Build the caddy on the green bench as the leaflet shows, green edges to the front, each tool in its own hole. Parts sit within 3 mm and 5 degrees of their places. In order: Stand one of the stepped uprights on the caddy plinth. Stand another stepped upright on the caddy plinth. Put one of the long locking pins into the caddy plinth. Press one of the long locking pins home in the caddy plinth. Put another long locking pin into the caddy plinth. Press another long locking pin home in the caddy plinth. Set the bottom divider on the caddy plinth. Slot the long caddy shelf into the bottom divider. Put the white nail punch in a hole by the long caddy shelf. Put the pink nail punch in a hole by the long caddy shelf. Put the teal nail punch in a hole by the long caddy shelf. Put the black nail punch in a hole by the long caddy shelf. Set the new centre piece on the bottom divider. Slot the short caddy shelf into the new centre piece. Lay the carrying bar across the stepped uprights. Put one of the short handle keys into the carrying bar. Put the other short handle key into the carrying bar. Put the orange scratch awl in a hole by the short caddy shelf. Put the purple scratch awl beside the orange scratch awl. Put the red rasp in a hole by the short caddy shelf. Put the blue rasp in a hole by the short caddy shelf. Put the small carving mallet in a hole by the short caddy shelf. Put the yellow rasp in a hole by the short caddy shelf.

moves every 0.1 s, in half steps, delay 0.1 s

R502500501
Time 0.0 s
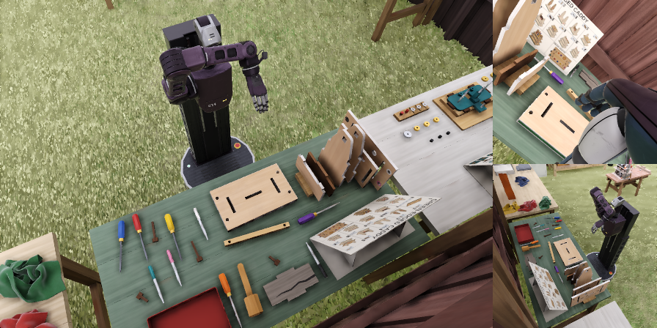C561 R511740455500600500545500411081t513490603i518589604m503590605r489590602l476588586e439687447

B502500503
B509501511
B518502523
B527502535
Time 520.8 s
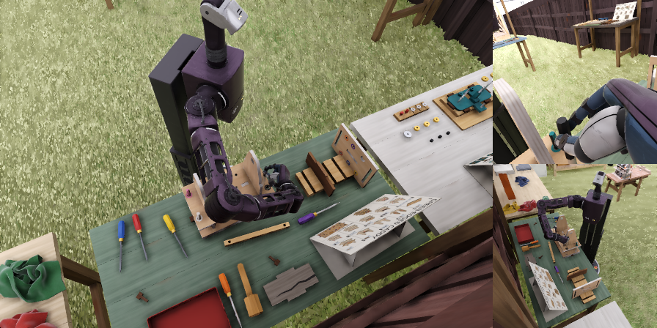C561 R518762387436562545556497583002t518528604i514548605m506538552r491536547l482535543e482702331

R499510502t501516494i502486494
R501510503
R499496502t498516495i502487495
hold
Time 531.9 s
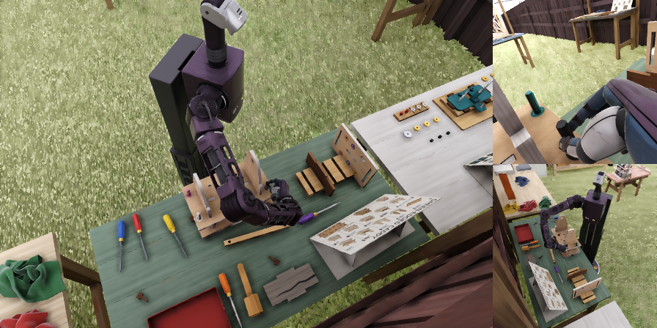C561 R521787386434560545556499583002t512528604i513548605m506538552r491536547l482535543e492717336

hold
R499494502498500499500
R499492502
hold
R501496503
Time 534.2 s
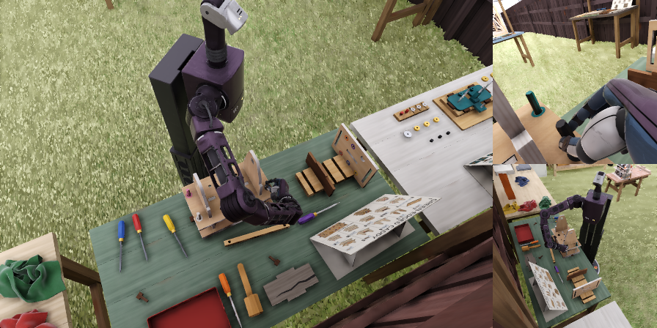C561 R520787387434560545556500583002t512529604i513549605m506538552r491536547l482535543e491717336

hold
R501498503
hold
hold
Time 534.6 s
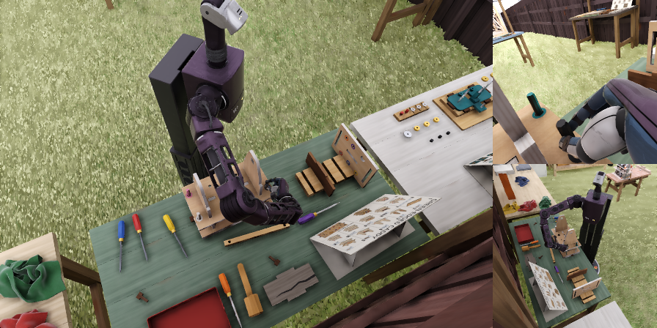C561 R520786387434560545556500583002t512529604i513549605m506538552r491536547l482535543e491717336

hold
hold
R499502502
R499508502
R499510502
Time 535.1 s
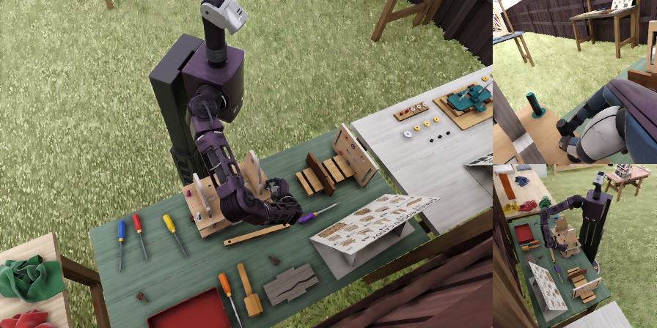C561 R520787386434560545556500583002t512529604i513549605m506538552r491536547l482535543e492717336

R499510502
R499498502
hold
R498498504500500500500
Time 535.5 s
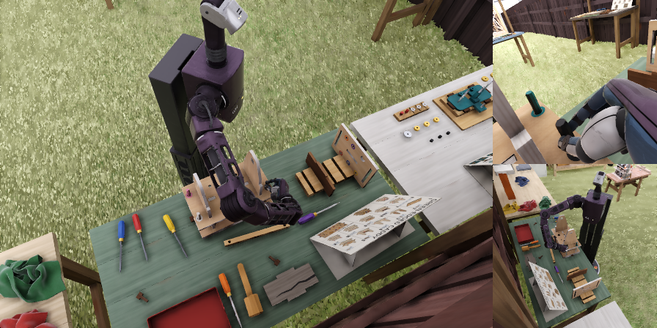C561 R520787386434560545556500583002t513529604i513549605m506538552r491536547l482535543e492717336

hold
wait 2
R499496502
R499492502
hold
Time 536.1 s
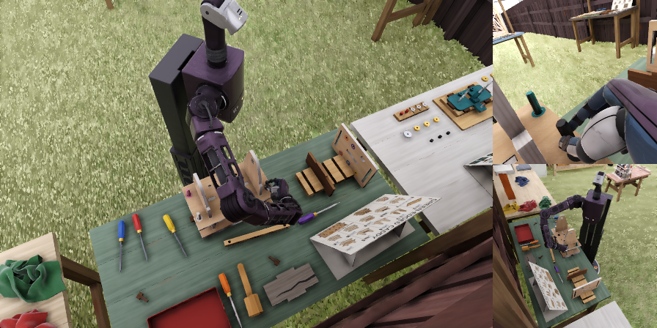C561 R520787386434560545556500583002t513529604i513549605m506538552r491536547l482535543e491717336

Rt501516494i503485494
hold
hold
R503498504
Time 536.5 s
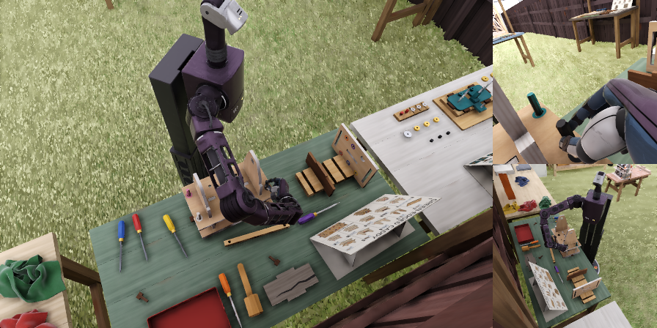C561 R520786386434560545556500583001t512529604i515549605m506538552r491536547l482535543e491717336

R504498504
R505498503
R505502503
R504504502
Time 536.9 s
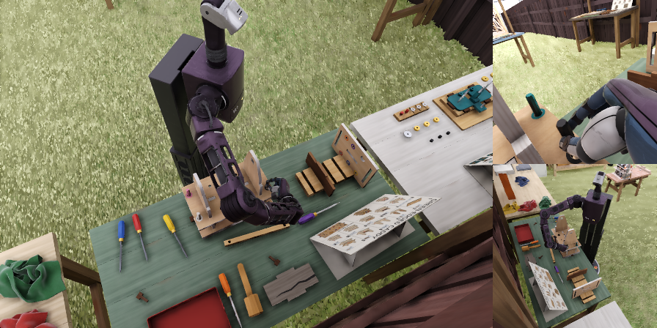C561 R521786386434560545556500583001t512529604i515549605m506538552r491536547l482535543e492717336

R501508503
R500508504
R500508504
R501508503
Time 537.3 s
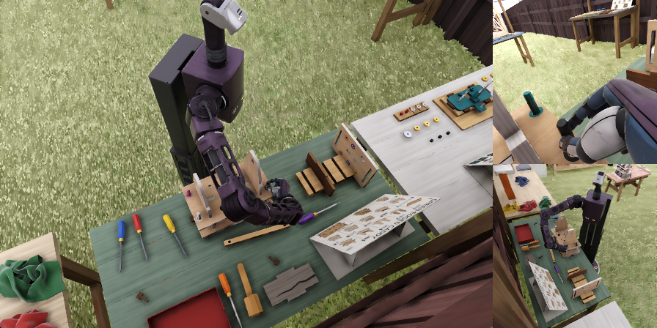C561 R521788386434560545556500583001t513529604i515549605m506538552r491536547l482535543e493718337

R501508503
R500506504t502516494
hold
R499498502
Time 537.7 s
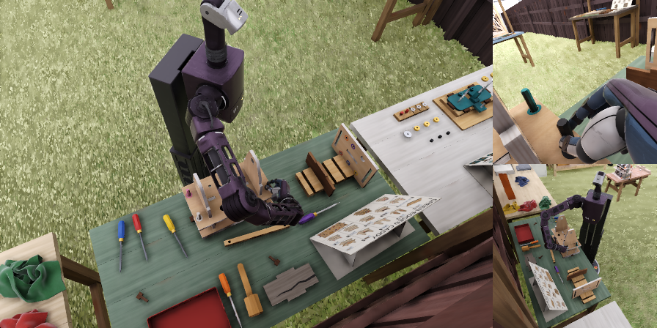C561 R522789386434560545556500583001t513529604i515549605m506538552r491536547l482535543e493719337

hold
hold
hold
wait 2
Rt502513496i501488496
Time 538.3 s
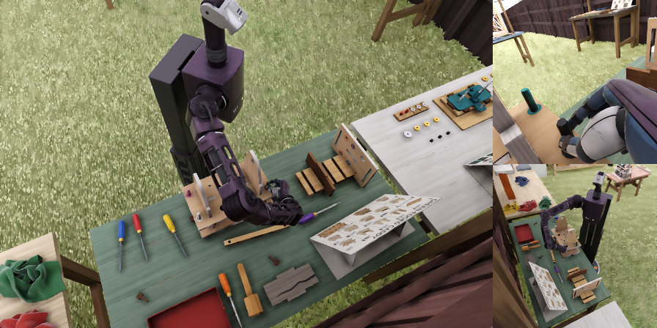C561 R522789386434560545556500583002t513529604i514550606m506538552r491536547l482535543e493719337

R500500504t501505499i500495499
Rt500499500i500501500
Rt500497500i500503500
Rt500496500i500505500
Rt500488500i500512500m500499504r500500502l500499501
Ri499510500m500499505r500498505l500498504
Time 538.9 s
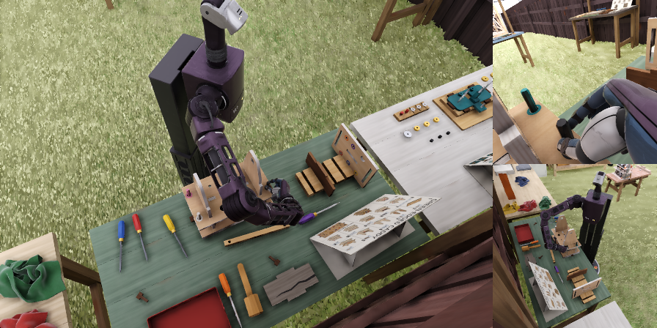C561 R522789387434560545556500583008t513525604i514554606m506538552r491536547l482535543e493719337

Rt500493500m500500506r500499503l500499503
Ri499502500m500500505r500499505l501498503
Rm500500505r500499504l501499503
R499496502
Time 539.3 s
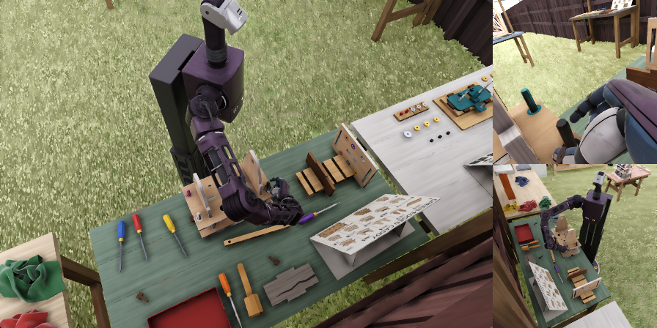C561 R522789387434560545556500583021t513516604i513562606m506537560r492535553l482533547e493719337

R499482502i499500500
R500462500r500500501l500500501
R509444496l500500501
R519434489
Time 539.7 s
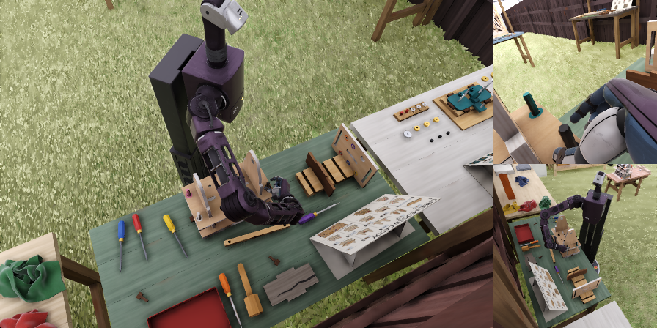C561 R522783386434560545556500583021t513516604i512562606m506537562r492534555l482532549e491715336

R524440487
R522454487
R513474493
R505490498
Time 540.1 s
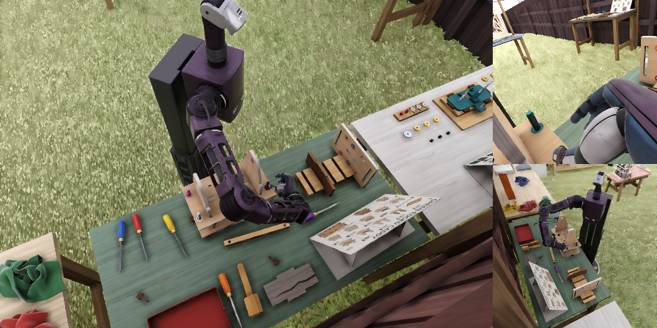C561 R526773383434560545556500583021t513516604i512562606m506537562r492534555l482532549e492710335

hold
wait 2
Ri500501500
Rt500495501i501507501m499500507r500499503l500500501
Rt499485501i502516501m498510528r500500518l501498511
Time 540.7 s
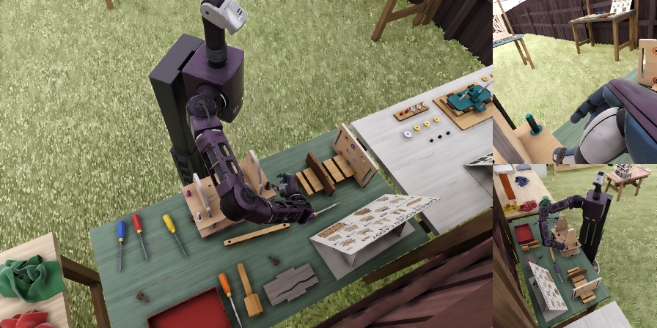C561 R526773383434560545556500583023t513515605i513565606m505536564r492534556l482532550e492710335

Rt500478500i504522499m498534540r498519541l500507531
Rt500479498i504518498m499546532r497546542l496533539
Ri503511497m500540514r497554525l493551525
Rm500523502r500533506l495543506
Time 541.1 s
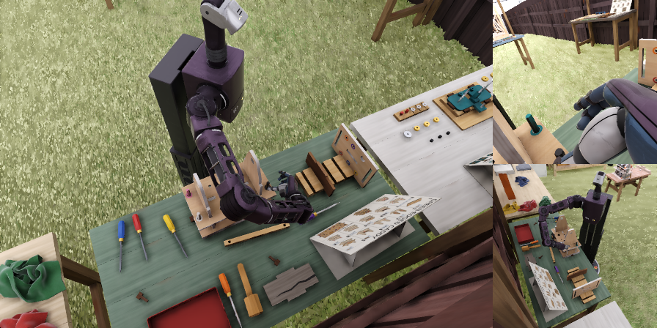C561 R526773383434560545556500583075t513493604i517586605m503574605r489563602l480551589e492710335

Rm500511500r501514499l498523496
Rr501507499l500511495
hold
B500505500
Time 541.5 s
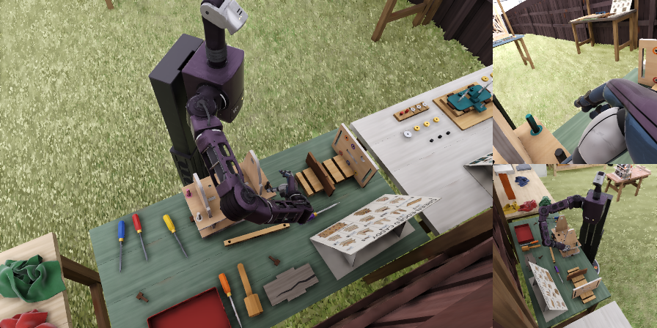C561 R526773383434560545556500583081t513489603i517586605m503590605r490589603l477585587e492710335

B501516499
B501529498
B501541498
B501551497
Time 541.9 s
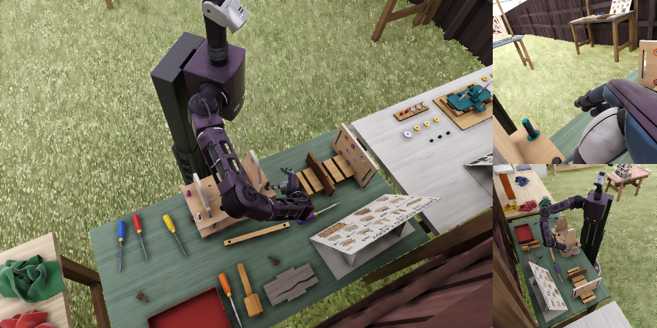C561 R530773390434560545556500583081t513489603i517586605m503590605r490590602l477585587e497710345

B502558496
B502561496
B502563497
B502560497
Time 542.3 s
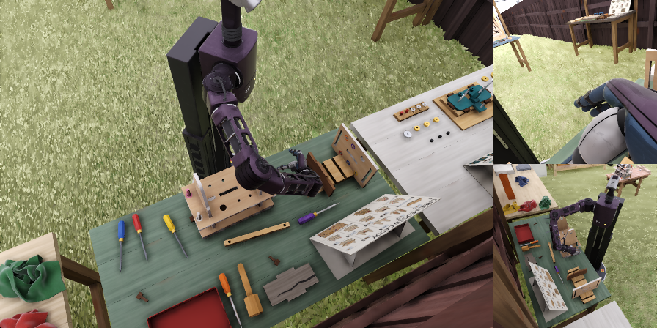C561 R542773416434560546557500582081t513489603i517586605m503590605r490590602l477585587e507710368

B502556497
B502548497
B502538498
B501526498
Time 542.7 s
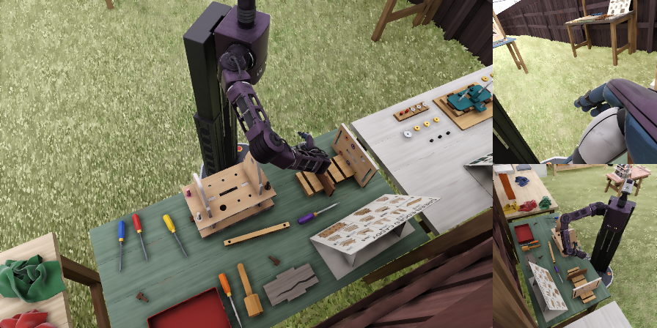C561 R551773433435560546558500582081t513489603i517586605m503590605r490590602l477585587e515710386

B500513499
hold
hold
hold
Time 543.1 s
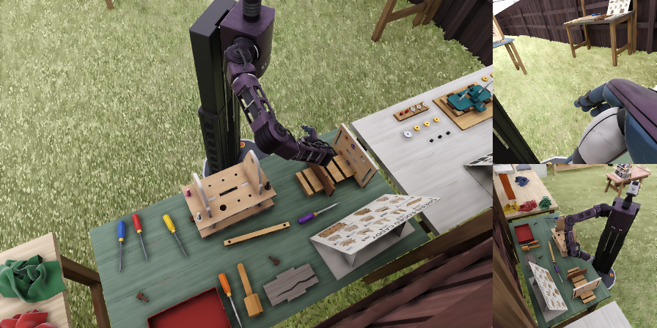C561 R552773437435560546558500581081t513489603i517586605m503590605r490590602l477585587e516710389

hold
hold
R511504496494504495500
R521510481487508487500
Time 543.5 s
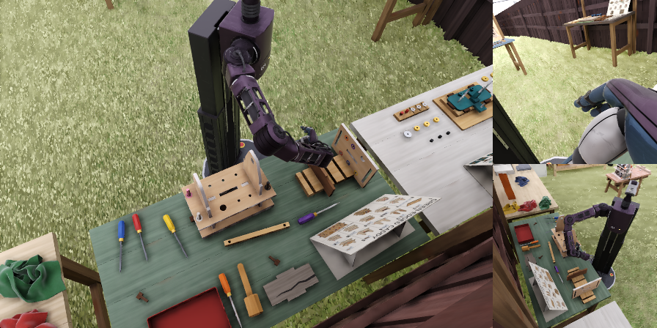C561 R553774436436561546559500581081t513489603i517586605m503590605r490590602l477585587e516710389

R532516471481512479500
R538520470476514477500t500502501i500501500m500497500r500497500l499501500
R542522470475516474500
R542524470473516473500t500509501i500496500m500494500r500495500l500494503
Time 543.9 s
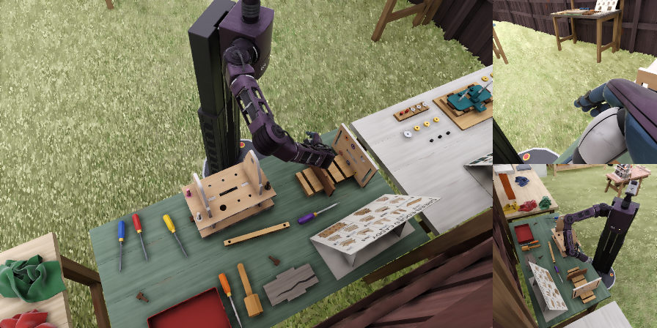C561 R560777431448574542565503576081t513490603i517586605m503588605r490588602l477586587e515708388

R540524469473514473500t500513501i500489500m500489500r500489500l500492504
R540522469473514473500i500489500m500489500r500489500l500491504
R540522469473512473500i500490500m500488500r500489500l500489502
R540522469470512474500t500504499i500488500m500488500r500489500l500488501
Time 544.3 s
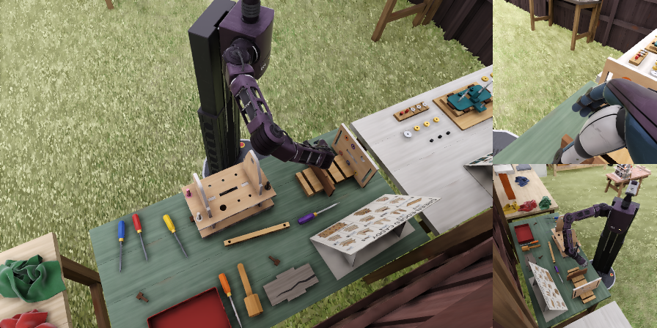C561 R569783423467589532573503568060t513503607i517575605m504577605r490577602l476577591e514707388

R540524469470512474500t500503498i500490500m500489500r500489500l500495500
R539524470470512474500t500508499i500496500m500495500r500495500l500496500
R539524470471510472500t500509500i500498500m500496500r500496500
R538522472472508475500t500503500i500496499m500497499
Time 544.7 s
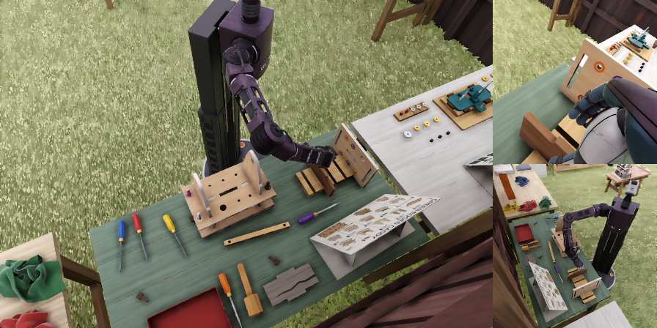C561 R577788416485598515579502562043t513510604i517565606m504566606r490566602l477567592e514706388

R532518476477508479500t500503500i501498500m500498500
R525512481482506482500t500504500i500497500m500499500
R514506489t501511498i500495499m500498499
R504502497496502496500t500501500i500501500m500501500
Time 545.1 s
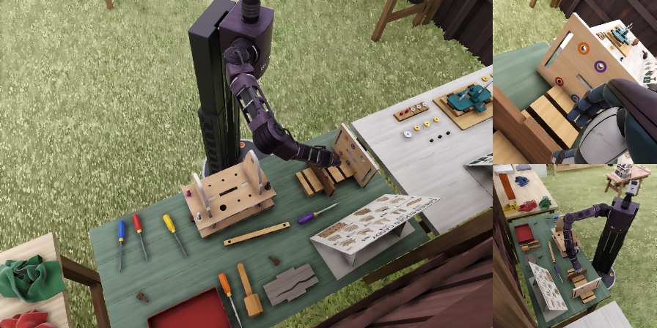C561 R584792411499600501582500558035t513515605i517562605m504563605r490564602l477566592e516706389

Rm500501500
hold
hold
R492516512
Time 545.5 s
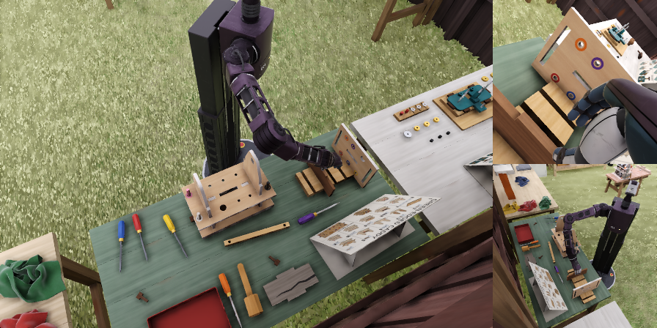C561 R584792410500600500582500557035t513515605i518563605m504563605r490564602l477566592e516706389

R484534519499498502500
R485552517
R493562510
R498566504
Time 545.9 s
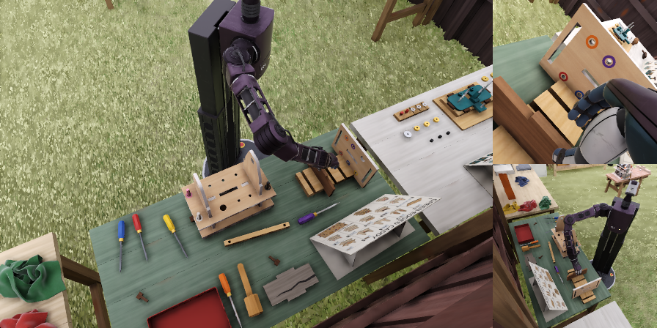C561 R582800413499600500582501558036t513515605i518563605m504563605r490564602l477566592e517712390

R499566502
R499562502
R499556502
R499534502
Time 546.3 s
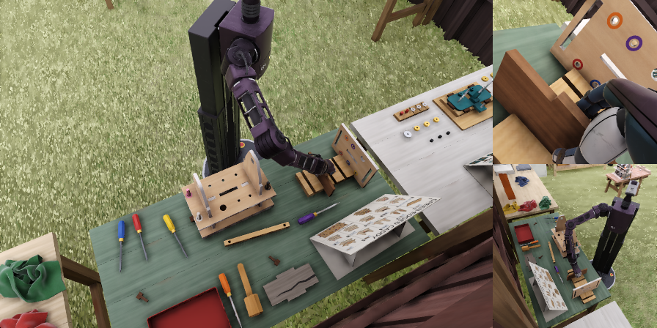C561 R582813413499600500581501558036t513515605i518563605m504563605r490564602l477566592e518724394

hold
hold
hold
hold
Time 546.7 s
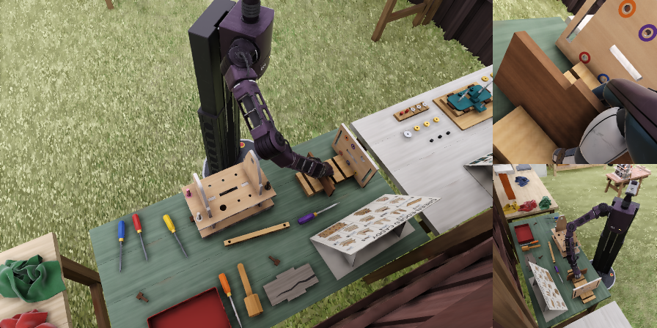C561 R582816412499600500582501558036t513515605i518563605m504563605r490564602l477566592e518726394

Rt500505500i500495500m500495500r500494500l500496500
hold
Rt500505500i500495500m500495500r500494500l500496500
Rt500505500i500495500m500495500r500494500l500495500
Rt500504500i500495500m500495500r500494500l500495500
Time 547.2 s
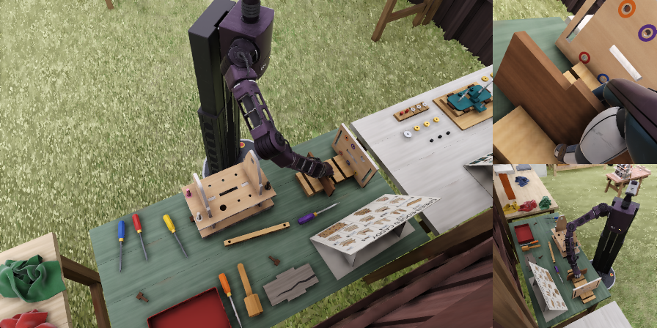C561 R582816412499600500582501558024t513521605i518557605m504557605r490557603l476560592e518726394

Rt500504500i500495500m500495500r500494500l500495500
Rt500504500i500495500m500495500r500494500l500494500
Rt500504500i500495500m500495500r500494500l500494500
Rt500505500i500495500m500495500r500494500l501494500
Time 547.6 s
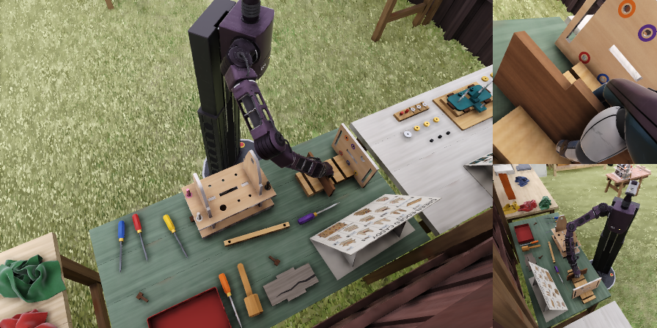C561 R582816412499600500582501558013t513526605i518551605m504551605r490549603l476553592e518726394

Rt500505500i500494500m500495500r500494499l501494500
Rt500500499i500499500m500495500r500495499l500494500
Rt500500499m500495500l500494500
Rt500510497i500494498m500499499r500499500l500495500
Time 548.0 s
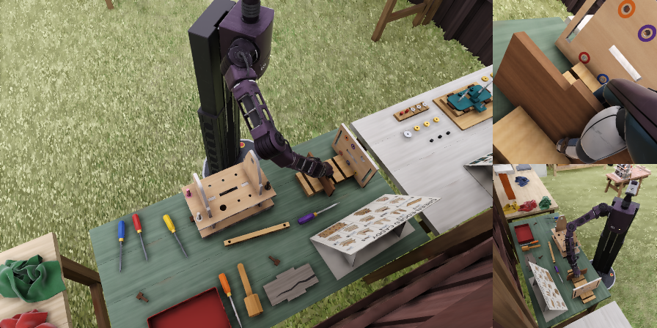C561 R582816412499600500582501558010t513525605i518549606m504546606r490543602l477546592e518725394

Rt502525491i499486495m500496497r500498499
Rt504536482i499480491m500493495r501496498
Rt505538479i498478489m501490495r501495498
R499496502
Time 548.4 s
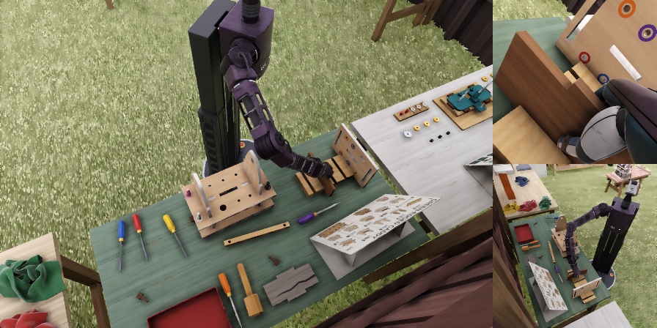C561 R582816412499600500581501558006t513529604i517548606m503546605r490544602l477543592e518726394

R499480502t504536480r501494497
R498462504
R498448504
R498442504
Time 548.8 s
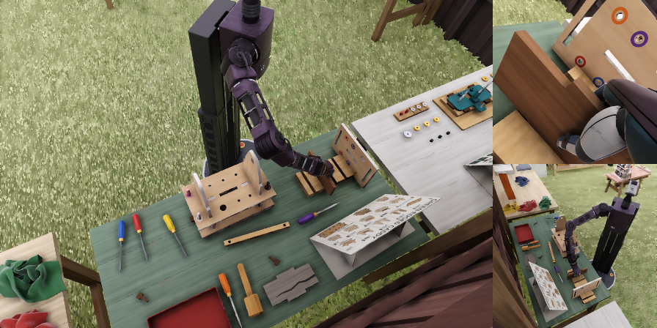C561 R582810413500600500581500558006t514529604i519548606m505546605r490543602l477542592e517720392

R499444502
R501454503
R501472503
hold
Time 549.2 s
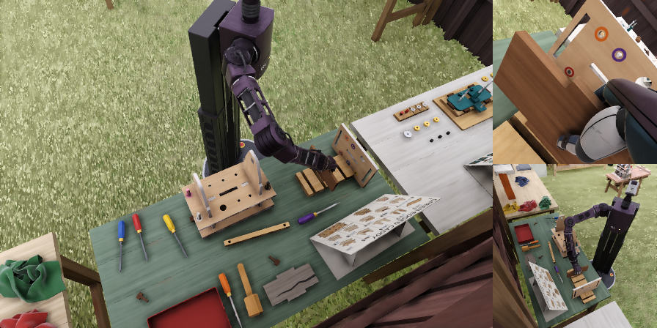C561 R582801412500600500582501558006t514529604i519548606m505546605r490543602l477542592e517712390

hold
hold
R484482510500490500500
R470466516500478500500
